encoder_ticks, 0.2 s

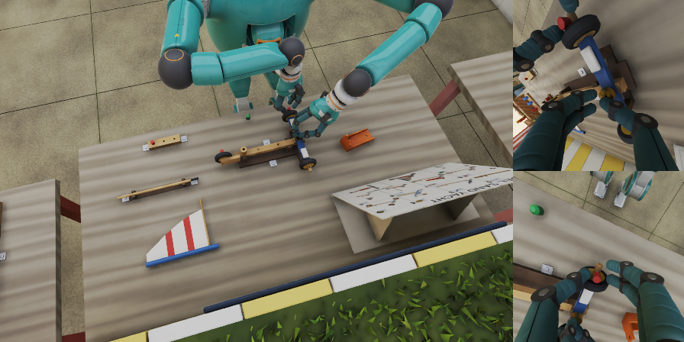R joints 119 46 -80 118 -86 81 162, 395 -6 879, 4 5 -100, -43 90 3, 22, tips 0 -20 146, 12 19 147, -12 19 146. L joints 119 59 -93 103 -63 43 117, 509 -6 890, 2 -58 -82, 51 71 -49, 3, tips 0 10 145, 12 -10 147, -12 -10 147. Torso joints 388. Base. Camera 940 -260 1715, -38 10 -92, 26 97 0
3401,2572,1139,3387,1075,2971,3890,22,0,-20,146,12,19,147,-12,19,146,3406,2725,989,3217,1335,2538,3375,3,0,10,145,12,-10,147,-12,-10,147,388,0,0,2048

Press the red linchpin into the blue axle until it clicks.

3409,2575,1147,3387,1086,2978,3888,22,0,-21,146,12,18,147,-12,19,146,3398,2718,985,3216,1335,2537,3375,16,0,23,149,12,-10,147,-12,-10,147,388,0,0,2048
